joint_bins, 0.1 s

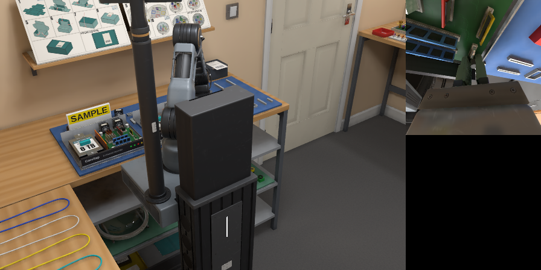R joints 43 32 112 -9 38 -65, 352 -301 910, -8 -5 -100, 49 -87 1, 12. Torso joints 536. Base. Camera -1031 608 1810, 72 -46 -52, -55 -83 -2

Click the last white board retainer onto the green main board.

128 128 128 128 128 128 74 128 128 128 128
